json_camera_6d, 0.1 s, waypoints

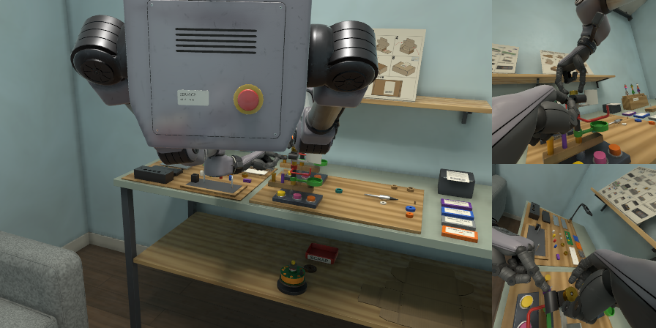R 172 -63 1498, -1 95 30, -49 -26 83, 31, tips 15 24 124, 23 70 125, 5 70 125, -11 41 64, -27 38 58. L 105 26 1467, 80 55 25, -42 80 -43, 0, tips 32 -78 95, 26 -106 124, 5 -40 64, -11 -37 59, -27 -36 54. Base. Camera 1377, 2 -95 -30
{"right": {"position": [0.172, -0.063, 1.498], "rotation": [-0.870, 0.136, -0.474, -0.493, -0.265, 0.829], "gripper": 0.031, "thumb": [0.015, 0.024, 0.124], "index": [0.023, 0.070, 0.125], "middle": [0.005, 0.070, 0.125], "ring": [-0.011, 0.041, 0.064], "little": [-0.027, 0.038, 0.058]}, "left": {"position": [0.105, 0.026, 1.467], "rotation": [0.441, -0.235, -0.866, -0.417, 0.801, -0.430], "gripper": 0.000, "thumb": [0.032, -0.078, 0.095], "index": [0.026, -0.106, 0.124], "middle": [0.005, -0.040, 0.064], "ring": [-0.011, -0.037, 0.059], "little": [-0.027, -0.036, 0.054]}, "base": [0.000, 0.000, 0.000]}

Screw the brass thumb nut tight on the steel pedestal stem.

{"right": {"position": [0.174, -0.063, 1.497], "rotation": [-0.587, 0.231, -0.776, -0.809, -0.190, 0.556], "gripper": 0.031, "thumb": [0.015, 0.024, 0.124], "index": [0.023, 0.069, 0.125], "middle": [0.005, 0.070, 0.124], "ring": [-0.012, 0.041, 0.065], "little": [-0.027, 0.038, 0.059]}, "left": {"position": [0.105, 0.025, 1.467], "rotation": [0.446, -0.233, -0.864, -0.417, 0.800, -0.432], "gripper": 0.000, "thumb": [0.032, -0.078, 0.095], "index": [0.026, -0.111, 0.121], "middle": [0.005, -0.040, 0.065], "ring": [-0.011, -0.037, 0.058], "little": [-0.027, -0.036, 0.054]}, "base": [0.000, 0.000, 0.000]}
